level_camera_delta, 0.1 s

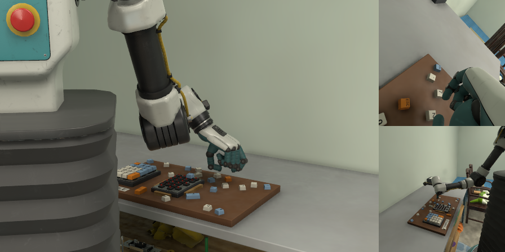R 97 426 1274, 3 100 -1, 94 -3 -35, 14, tips 18 26 107, 18 67 108, 7 44 74, -10 40 66, -22 39 60. Base. Camera 485, 0 22 97, 100 1 0

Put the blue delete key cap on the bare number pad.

R560507491501476502501t500500500i499500500m500500500r500500500l500500500
